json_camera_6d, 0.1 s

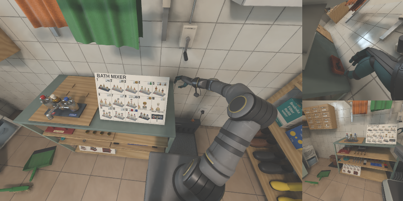R 180 -110 756, -44 26 86, -65 -76 -10, 28, tips 13 19 104, 18 59 106, 3 59 105. Base. Camera 1404, 0 -63 -77
{"arm": {"position": [0.180, -0.110, 0.756], "rotation": [-0.623, 0.603, -0.498, -0.647, -0.755, -0.104], "gripper": 0.028, "thumb": [0.013, 0.019, 0.104], "index": [0.018, 0.059, 0.106], "middle": [0.003, 0.059, 0.105]}, "base": [0.000, 0.000, 0.000]}

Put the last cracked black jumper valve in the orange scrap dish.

{"done": true}
